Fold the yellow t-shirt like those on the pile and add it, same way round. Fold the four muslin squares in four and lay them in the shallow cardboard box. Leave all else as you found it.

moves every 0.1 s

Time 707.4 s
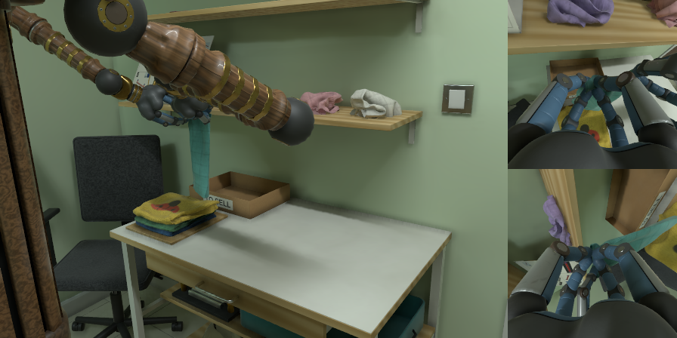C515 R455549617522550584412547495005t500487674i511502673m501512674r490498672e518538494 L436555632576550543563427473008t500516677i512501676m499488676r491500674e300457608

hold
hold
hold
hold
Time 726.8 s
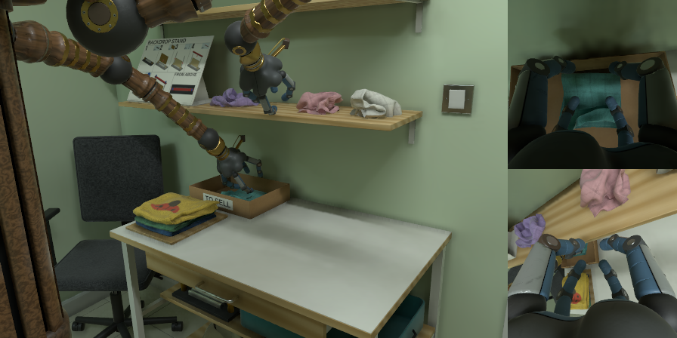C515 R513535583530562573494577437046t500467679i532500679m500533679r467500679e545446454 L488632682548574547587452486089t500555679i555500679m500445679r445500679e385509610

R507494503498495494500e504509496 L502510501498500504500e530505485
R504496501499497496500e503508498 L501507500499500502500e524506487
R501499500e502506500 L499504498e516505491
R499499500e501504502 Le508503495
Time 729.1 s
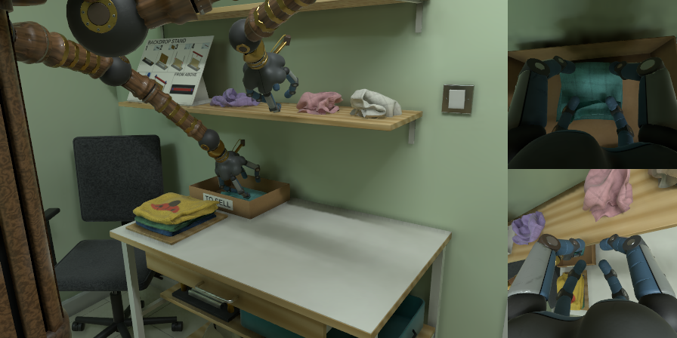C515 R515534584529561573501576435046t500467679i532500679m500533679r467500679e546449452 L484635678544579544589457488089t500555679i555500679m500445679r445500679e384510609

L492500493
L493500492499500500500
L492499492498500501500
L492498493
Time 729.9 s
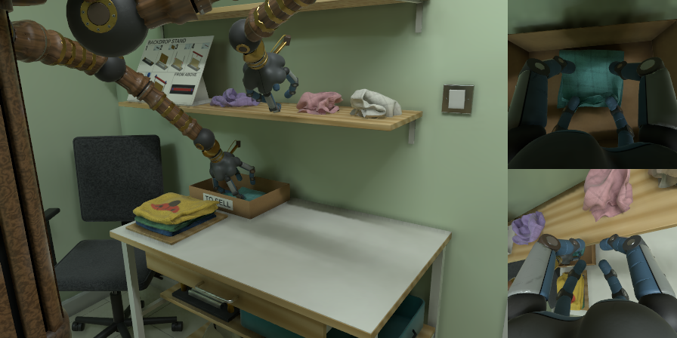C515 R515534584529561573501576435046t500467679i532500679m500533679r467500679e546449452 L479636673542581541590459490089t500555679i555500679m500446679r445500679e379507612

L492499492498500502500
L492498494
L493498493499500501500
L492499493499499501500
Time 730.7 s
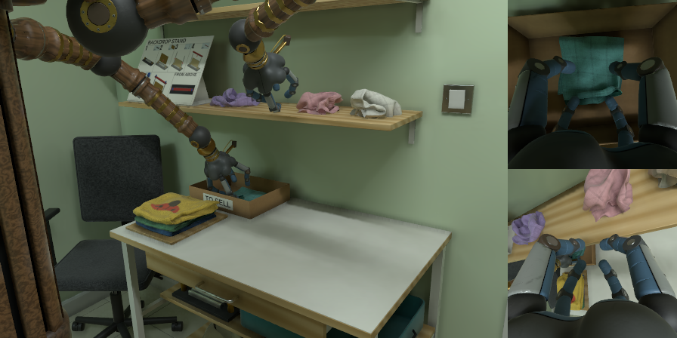C515 R515534584529561573501576435046t500467679i532500679m500533679r467500679e546449452 L473634667539584539592461492089t500555679i555500679m500446679r445500679e375502614

L494493495
L496493496
L497493496
L497493497
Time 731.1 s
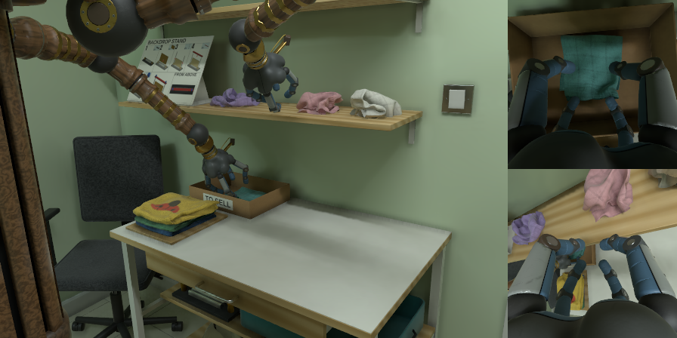C515 R515534584529561573501576435046t500467679i532500679m500533679r467500679e546449452 L472631666539584538592461492089t500555679i555500679m500446679r445500679e373500615

L498492498501500499500
L498491498
L498491499
L499491499501500499500
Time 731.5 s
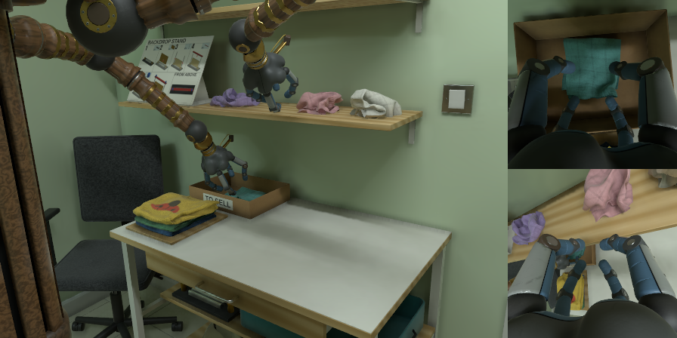C515 R515534584530561573501576435046t500467679i532500679m500533679r467500679e546449452 L472628666540583539591460491089t500555679i555500679m500446679r445500679e370498616

L499492498
L498494498
L498495499
hold
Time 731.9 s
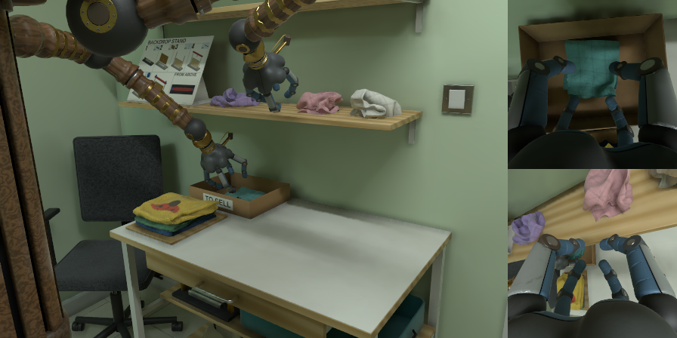C515 R515534584530561573501576435046t500467679i532500679m500533679r467500679e546449452 L471626666540582540591460491089t500555679i555500679m500446679r445500679e369496617

hold
hold
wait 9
L501500501
L504500502499500501500
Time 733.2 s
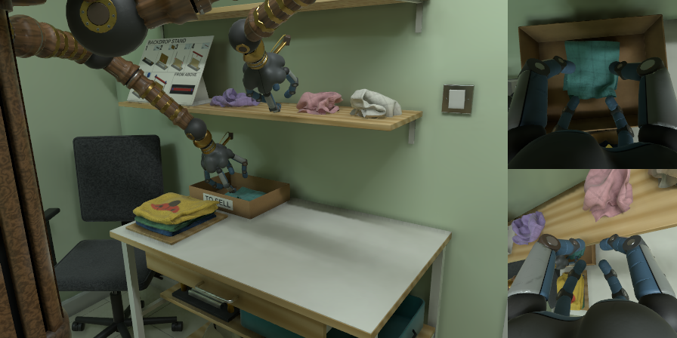C515 R515534584530561573501576435046t500467679i532500679m500533679r467500679e546449452 L472626666540583540591460491089t500554679i555500679m500446679r445500679e369496617

L508500502
L511500503499500502500
L509502502498500502500e521503493
L507501501498501502500e515508495
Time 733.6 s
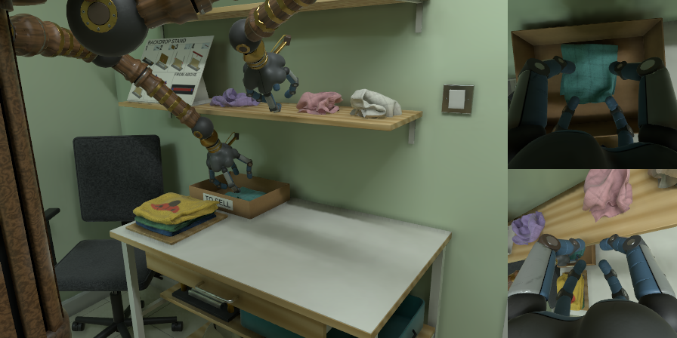C515 R515534584530561573501576435046t500467679i532500679m500533679r467500679e546449452 L476627668538585537592462492089t500555679i555500679m500446679r445500679e377495615

L504503499e510510496
L502504498499500501500e508511496
L500507497498500502500e508511495
L500508497e509514496
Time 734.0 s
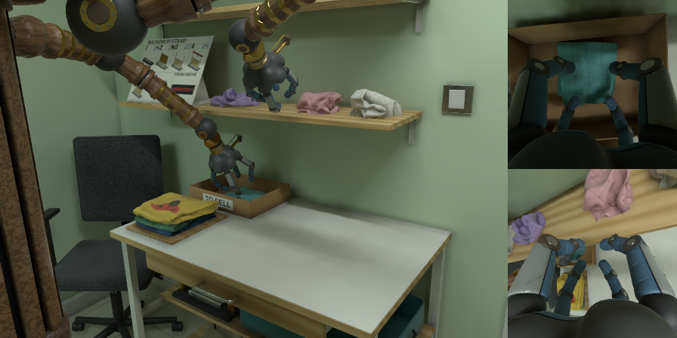C515 R515534584530561573501576435046t500467679i532500679m500533679r467500679e546449452 L478630667536587535593465492089t500555679i555500679m500446679r445500679e379498614

L500510497499500501500e506517496
L500510498499500502500e506519495
L499510497e503519495
L498509498499500501500e501517495
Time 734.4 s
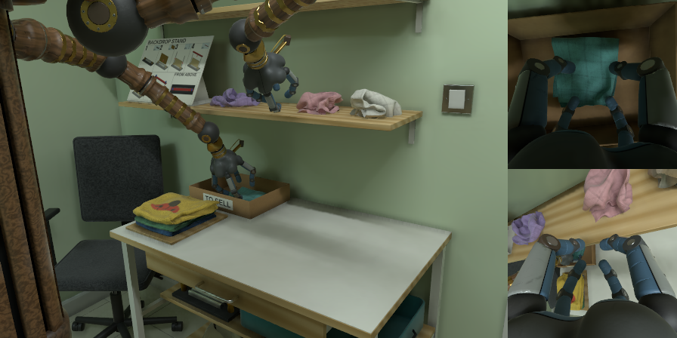C515 R515534584530561573501576435046t500467679i532500679m500533679r467500679e546449452 L478635667534588533594467493089t500555679i555500679m500446679r445500679e380504612

L497508498e502515496
L498506498
L498505497
L498503497
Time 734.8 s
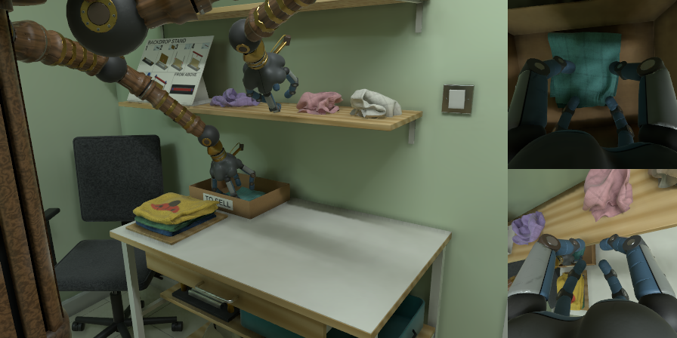C515 R515534584530561573501576435046t500467679i532500679m500533679r467500679e546449452 L477638666533588533594467493089t500555679i555500679m500446679r445500679e380507612

L498498498
L498494498501500499500
L497490498
L496489497
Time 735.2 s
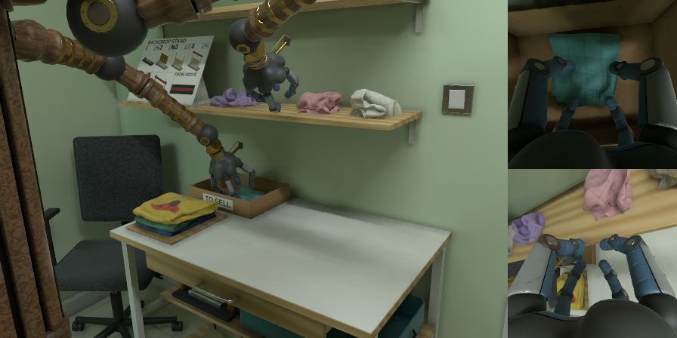C515 R515534584529561573501576435046t500467679i532500679m500533679r467500679e546449452 L477636666534588534594466493089t500555679i555500679m500446679r445500679e379506612

L496488497501500499500
L496487497
L495488497502500498500
L495488498503500497500
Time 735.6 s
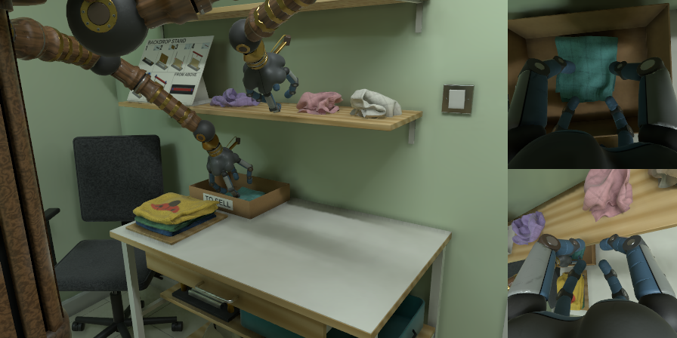C515 R515534584529561573501576436046t500467679i532500679m500533679r467500679e546449452 L475631665536586536593464492089t500555679i555500679m500446679r445500679e375502615

L495488498503500497500
L495488497502500497500e492497503
L495490497502500497500e492497502
L496492498502500497500
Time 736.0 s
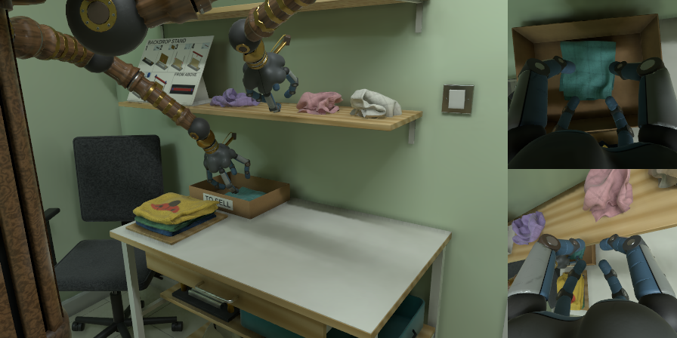C515 R515534584529561573501576435046t500467679i532500679m500533679r467500679e546449452 L474626665540583539591460490089t500555679i555500679m500446679r445500679e369499616

L496494498
L498495498501500499500
L499496499
hold
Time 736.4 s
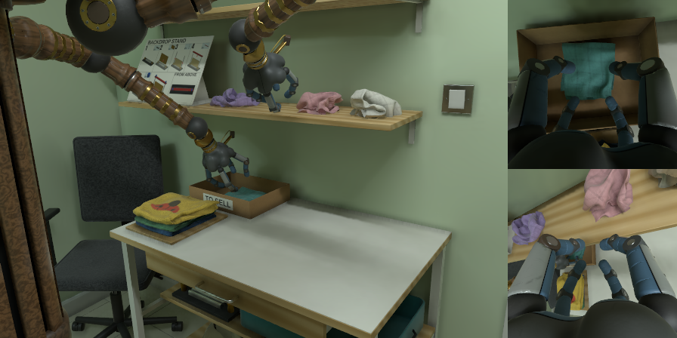C515 R515534584530561573501576435046t500467679i532500679m500533679r467500679e546449452 L474624665541582540591459490089t500555679i555500679m500446679r445500679e366499617

hold
hold
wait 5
R500499500501502502500 L496496495501500499500t500499500i499500500m500501500r501500500
R502499502501505504500 L492492490502501498500t500498500i497500500m500502500r502500500
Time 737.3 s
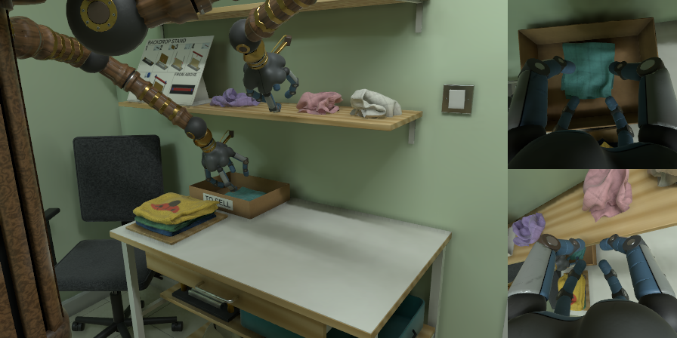C515 R515534584530562573498577436046t500467679i532500679m500533679r467500679e547449452 L472623663542581541591459489089t500554679i555500679m500446679r446500679e365499617

R503499504502507506500 L488489486502502497500t500497499i494500499m500506499r505500499
R503499505503509508500t500501500m500499500 L487486483502503497500t500498500i498500500m500502500r502500500
R505499505503510509500 L486485481502503497500t500497499i496500499m500504499r504500499
R506499506503509509500 L487485481503503496500t500493499i491500498m500509498r509500498
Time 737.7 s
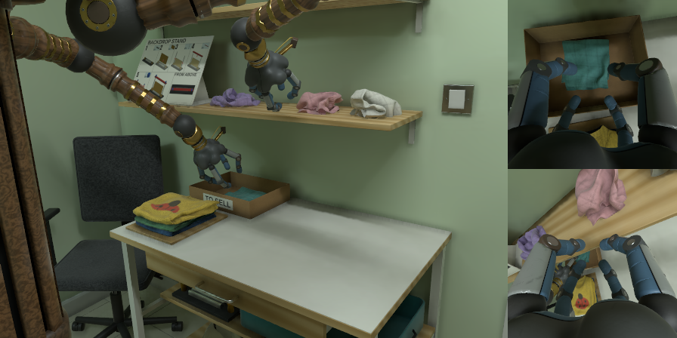C515 R518534587532563571479578440044t500468679i532500679m500532679r467500679e548454454 L467617656547578542588455484081t500550678i550500678m500450678r450500678e353499619

R506499506503509509500 L487485481503503496500t500501500i499500500m500501500r500500501
R507499506503510508500i499500500r501500500 L487486481502503496500t500496500i494500499m500506499r506500499
R506500506503510508500 L488486481503503496500t500500501i501500501m500498501r499500501
R506499507503509509500 L488486481503503497500t500498500i496500499m500504499r504500499
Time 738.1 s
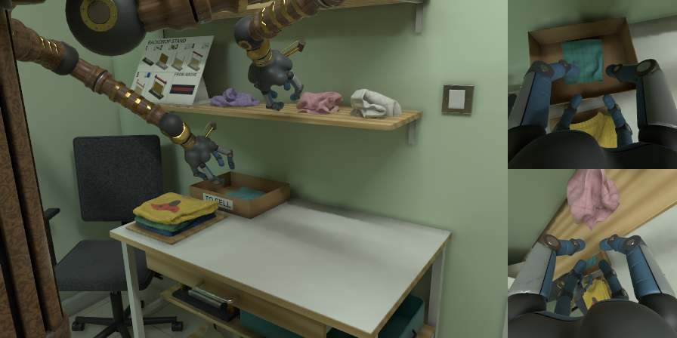C515 R521534590533564569461576448044t500468679i532500679m500532679r468500679e549460455 L462611647553573543584451478073t500547678i546500678m500454678r454500678e339500619

R506499507503509509500 L489486481502503497500t500492498i488500497m500512497r512500497
R507499507503509509500t500501500i499500500m500499500r501500500 L489486481503503496500t500497501i499500501m500501501r502500501
R507499508503510509500 L489487481503503496500t500497500i497500500m500503500r503500500e476510496
R506499508503510509500 L489487481502503496500t500502501i503500502m500496502r497500502
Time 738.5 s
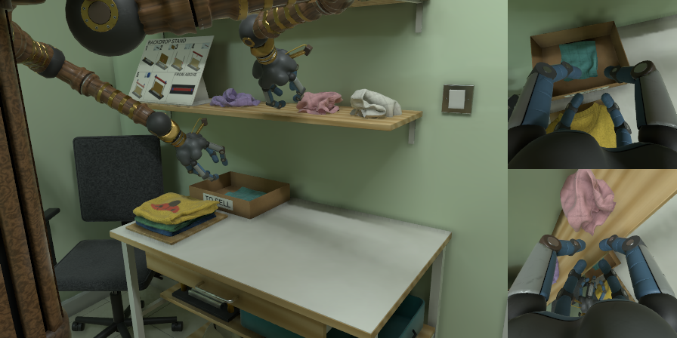C515 R524534594534567566443570458042t500469679i531500679m500531679r469500679e549465457 L458604639559568544581448472064t500543678i541500678m500459678r459500678e328502617

R506499508503509508500 L489487480502503496500t500499500i499500500m500500501r501500500
R507499508503509508500 L490487480502503496500t500496499i495500499m500505499r505500499
R508499508502508507500 L491488480499502495500t500501500i501500500m500499500r499500500
R509500508502507506500 L491487480495501493500t500497499i495500499m500505498r505500499
